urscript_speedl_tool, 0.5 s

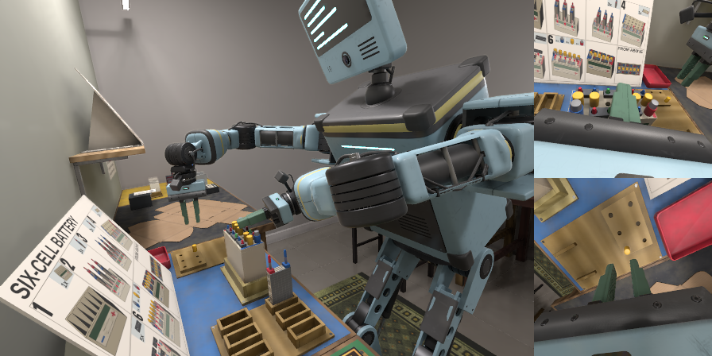R -266 282 766, 0 100 -1, -97 0 -23, 23. L -88 249 619, -95 23 -21, -21 0 98, 0. Base. Camera 408, -2 22 98, 100 10 0

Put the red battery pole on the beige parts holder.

speedl(in_tool([0.075, -0.087, -0.084, 0.00, -0.01, 0.65]), a=5) # right
rq_move(201) # right
speedl(in_tool([-0.002, 0.000, 0.000, 0.00, 0.00, 0.00]), a=5) # left
rq_move(255) # left
set_base([0.000, 0.000, 0.000])
